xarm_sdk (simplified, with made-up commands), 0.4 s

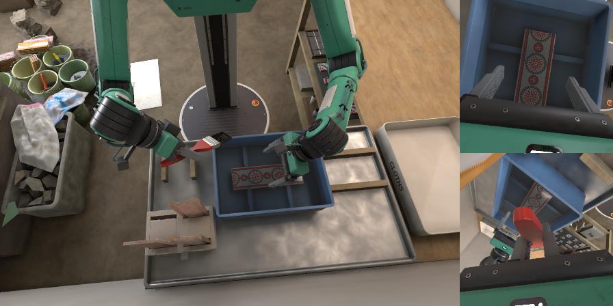R 566 -81 1007, 6 58 -81, -70 -56 -45, 19. L 577 135 889, 1 -52 -85, -100 -1 0, 100. Base. Camera 815 12 1570, -40 0 -92, 7 100 -3
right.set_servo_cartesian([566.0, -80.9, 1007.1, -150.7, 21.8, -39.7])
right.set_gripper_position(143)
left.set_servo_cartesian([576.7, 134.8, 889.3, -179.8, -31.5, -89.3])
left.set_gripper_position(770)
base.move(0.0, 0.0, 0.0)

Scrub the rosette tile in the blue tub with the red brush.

right.set_servo_cartesian([566.2, -81.0, 1007.3, -150.7, 21.8, -39.7])
right.set_gripper_position(0)
left.set_servo_cartesian([576.5, 134.2, 875.3, -179.8, -31.5, -89.3])
base.move(0.0, -0.1, 0.0)
